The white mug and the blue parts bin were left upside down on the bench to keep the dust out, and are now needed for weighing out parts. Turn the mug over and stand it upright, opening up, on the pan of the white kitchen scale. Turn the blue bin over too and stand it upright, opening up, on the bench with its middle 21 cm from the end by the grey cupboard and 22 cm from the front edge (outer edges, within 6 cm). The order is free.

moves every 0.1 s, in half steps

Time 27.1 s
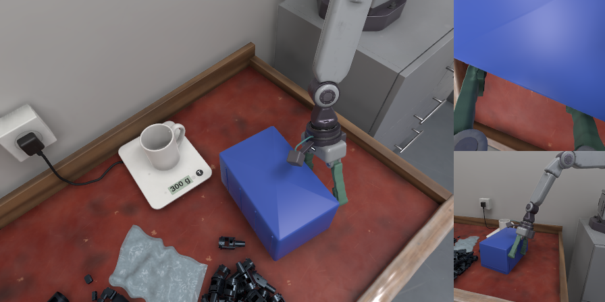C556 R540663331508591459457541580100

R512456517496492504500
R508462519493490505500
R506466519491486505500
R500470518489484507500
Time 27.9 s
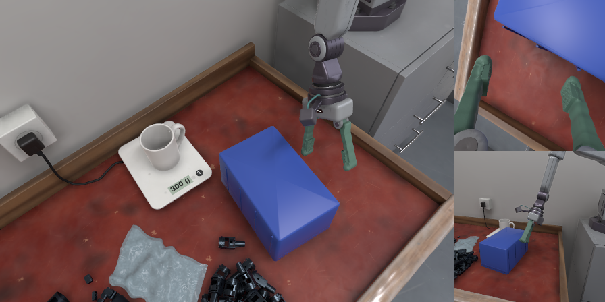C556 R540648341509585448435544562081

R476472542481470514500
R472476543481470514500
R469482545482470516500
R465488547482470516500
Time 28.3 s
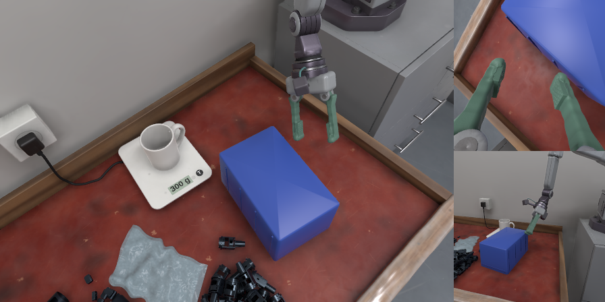C556 R534642351512578439419543539060

R463494547483472514500
R461498546483472514500
R461504544483470514500
R460508542483470514500
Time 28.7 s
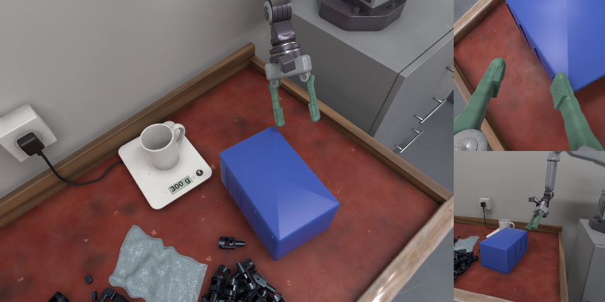C556 R526642361518571432408537515060

R460514540483472514500
R462520538483472514500
R464524535483472514500
R465528531483472514500
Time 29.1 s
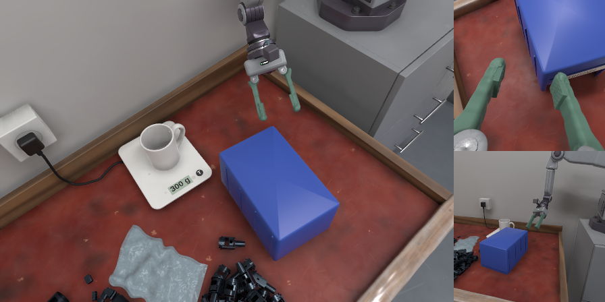C556 R518646369526564427404527490060

R469536527483472514500
R472542523483472514500
R476546516483472514500
R483550508483472514500
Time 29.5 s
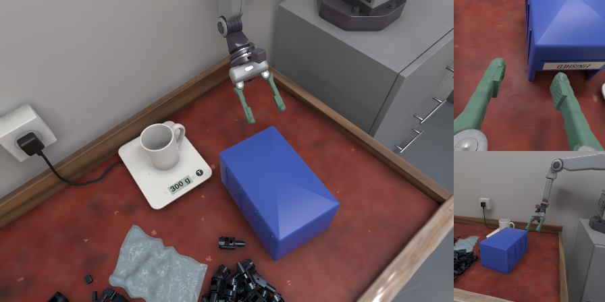C556 R512654374535557426407513466060

R490560501483474514500
R494568495485476513500
R499564490491486509500
R501552486495494506500
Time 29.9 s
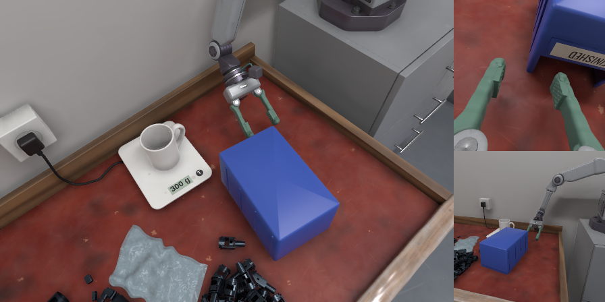C556 R511668373543552427413501450060

R501532488
R500512496
hold
hold
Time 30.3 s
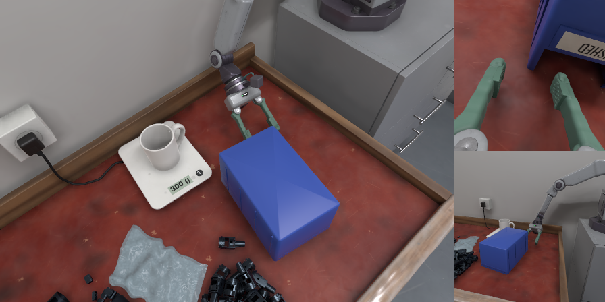C556 R511672372543552426414500449060

R510506481500502500490
R522514462
R527516454
R526512456
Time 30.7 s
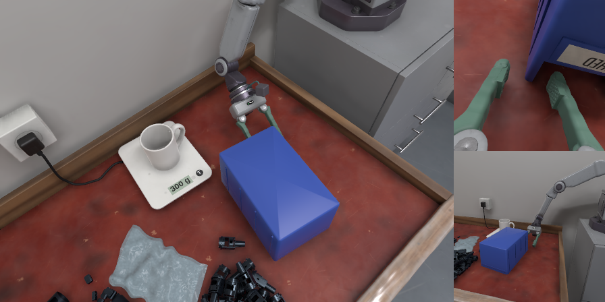C556 R515674366543552426414500450050

R522508462
R515506473
R507504487
hold
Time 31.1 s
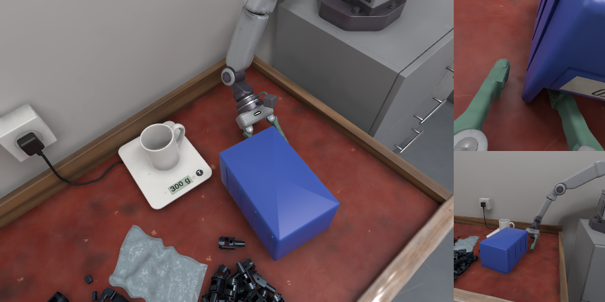C556 R518675360543552426413500450050

hold
R500500500500500500460
R500500500500500500460
R500500500500500500460
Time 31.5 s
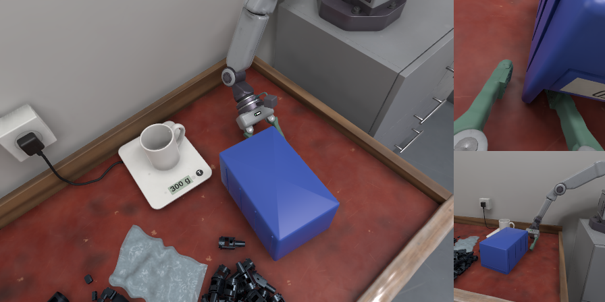C556 R518675359543552426413500450035

R500500500500500500465
hold
hold
hold
hold
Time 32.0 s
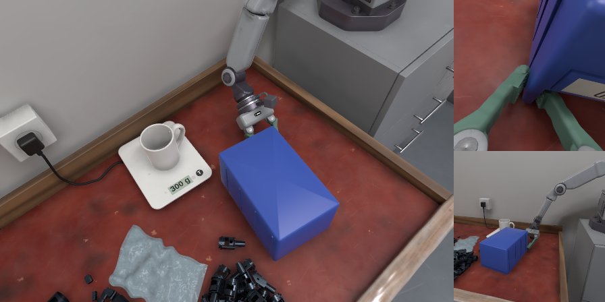C556 R518676360543552426414500450002

R498482498508500505500
R498464498517498512500
R496448500525496516500
R496438504528492519500
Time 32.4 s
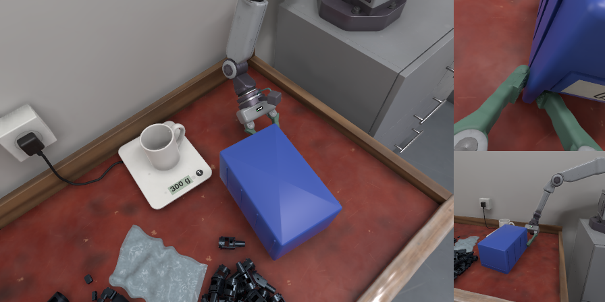C556 R518669359539564434414500449002

R495434506528488519500
R493436505528486519500
R493442507526486521500
R493444507526484521500
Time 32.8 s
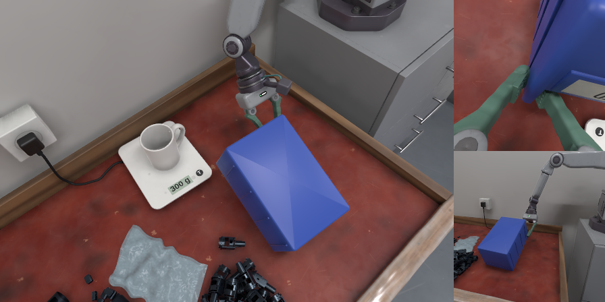C556 R516656361534582454419500441002

R497448506524482520500
R500450504524482522500
R506454505524482522500
R508456503524484524500
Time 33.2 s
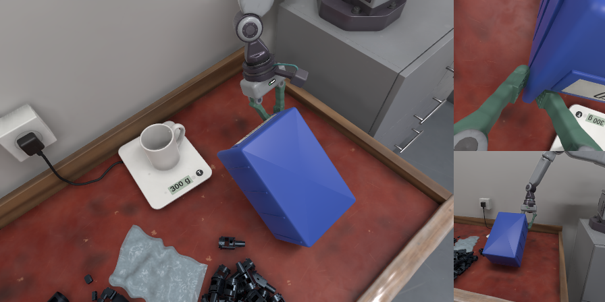C556 R517645362524594475427500431002

R514458499524484526500
R520460496524484526500
R525464492524486526500
R531468487523490528500
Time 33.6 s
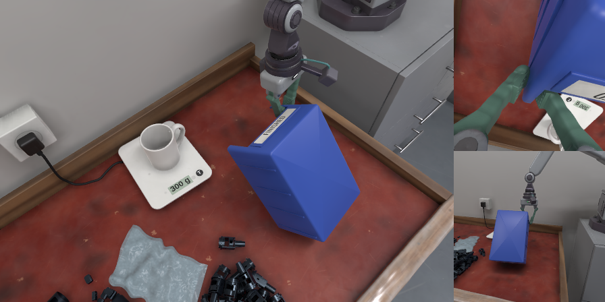C556 R521636361507600495435500424002

R538470480523492530500
R543474472523496530500
R546480464521498530500
R550484459521500530500
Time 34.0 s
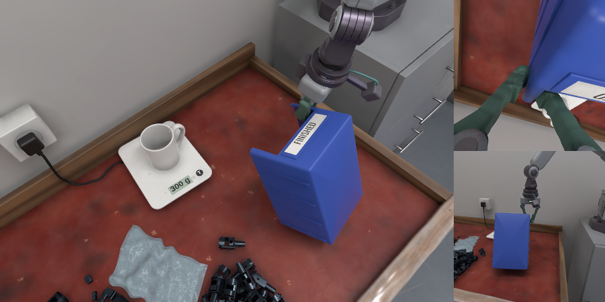C556 R530631355484598513438500421002

R552490457521500530500
R552496457519500530500
R546500460518500526500
R540504466514500521500
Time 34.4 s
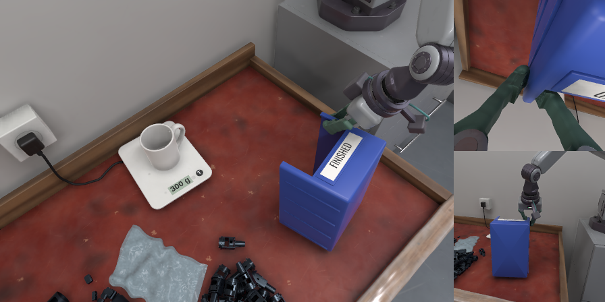C556 R542629346463588530438501421002

R526504476509500515500
R515502485503500508500
hold
R502504496
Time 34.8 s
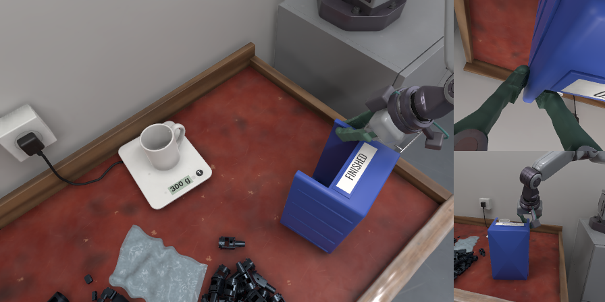C556 R545629343457583534438500421002

hold
hold
R500498500500500500500
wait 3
R500500498498500500534
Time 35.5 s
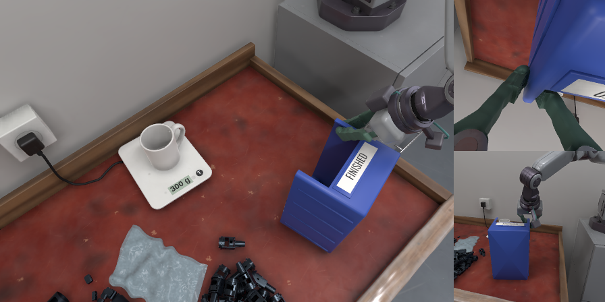C556 R546629343457583535438501421002

hold
R500502498
hold
hold
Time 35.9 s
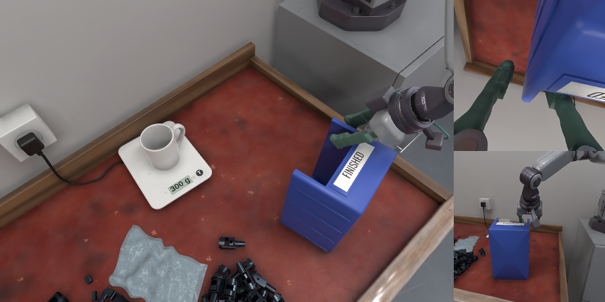C556 R546629343457583534438500421040

R498504502494500495500
R494510503487500487500
R493512505482500478500
R496514504479500472500
